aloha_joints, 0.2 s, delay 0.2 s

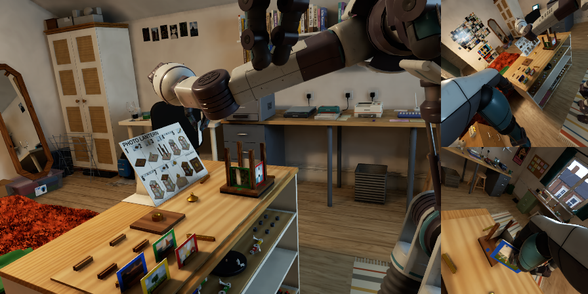R joints 80 -4 69 65 -104 -115 102, 619 -584 300, -8 5 -100, -98 -17 7, 0, tips 21 48 153, 33 66 154, 9 65 154. L joints 90 127 -56 135 132 -72 -32, 247 454 572, 0 0 -100, -71 70 0, 119, tips 22 14 152, 30 -130 154, 6 -130 154. Torso joints 559. Base. Camera 294 758 568, 17 -95 -25, -98 -16 -8
[1.563, 2.212, -0.978, 2.358, 2.310, -1.260, -0.567, 1.00, 0.022, 0.014, 0.152, 0.030, -0.130, 0.154, 0.006, -0.130, 0.154, 1.396, -0.073, 1.206, 1.134, -1.807, -2.006, 1.777, 0.00, 0.021, 0.048, 0.153, 0.033, 0.066, 0.154, 0.009, 0.065, 0.154, 0.559, 0.000, 0.000, 0.000]

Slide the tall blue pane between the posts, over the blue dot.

[1.562, 2.212, -0.980, 2.359, 2.308, -1.260, -0.567, 1.00, 0.022, 0.014, 0.152, 0.030, -0.130, 0.154, 0.006, -0.130, 0.154, 1.471, -0.021, 1.411, 1.249, -1.938, -2.004, 1.930, 0.00, 0.024, 0.068, 0.145, 0.031, 0.056, 0.150, 0.008, 0.055, 0.149, 0.559, 0.000, 0.000, 0.000]
